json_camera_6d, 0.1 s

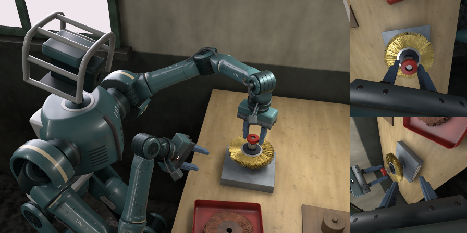R 73 129 1158, 72 25 65, -52 81 27, 50. L 250 67 1225, 1 79 62, -83 -34 45, 43. Base. Camera 1800, -2 -80 -60
{"right": {"position": [0.073, 0.129, 1.158], "rotation": [0.457, 0.531, -0.714, -0.519, 0.811, 0.271], "gripper": 0.050}, "left": {"position": [0.250, 0.067, 1.225], "rotation": [-0.565, 0.514, -0.645, -0.825, -0.343, 0.449], "gripper": 0.043}, "base": [0.000, 0.000, 0.000]}

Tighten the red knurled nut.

{"right": {"position": [0.073, 0.129, 1.158], "rotation": [0.457, 0.531, -0.714, -0.519, 0.811, 0.271], "gripper": 0.050}, "left": {"position": [0.250, 0.068, 1.225], "rotation": [-0.103, 0.620, -0.778, -0.995, -0.058, 0.085], "gripper": 0.043}, "base": [0.000, 0.000, 0.000]}
